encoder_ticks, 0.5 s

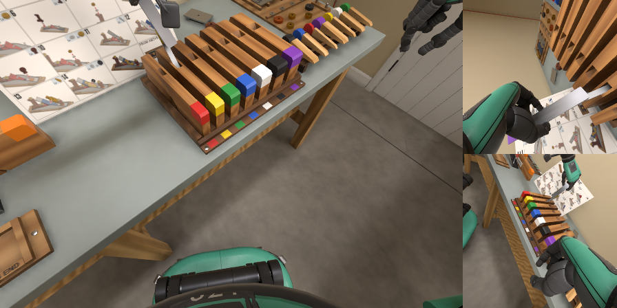R joints 76 83 -47 91 120 -88 -60, 472 -402 971, 1 0 -100, 35 94 0, 8, tips 15 30 125, 16 63 125, 6 44 74, -10 40 66, -22 39 60. L joints 94 33 -70 103 36 -81 3, 639 88 993, 50 50 -70, -70 71 1, 12, tips 16 -28 125, 16 -65 125, 6 -44 66, -10 -42 59, -22 -40 53. Torso joints 170. Base. Camera 168 -11 1194, 47 -9 -88, -14 -99 3
2918,2997,1509,3085,3409,1047,1371,8,15,30,125,16,63,125,6,44,74,-10,40,66,-22,39,60,3114,2418,1254,3222,2454,1123,2086,12,16,-28,125,16,-65,125,6,-44,66,-10,-42,59,-22,-40,53,170,0,0,2048

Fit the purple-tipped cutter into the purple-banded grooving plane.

2920,2994,1510,3089,3405,1047,1377,8,15,30,125,15,63,125,6,44,74,-10,40,66,-22,39,59,3112,2424,1255,3224,2455,1126,2085,0,15,-34,123,16,-59,124,6,-44,66,-11,-42,59,-21,-40,53,170,-4,-58,1920
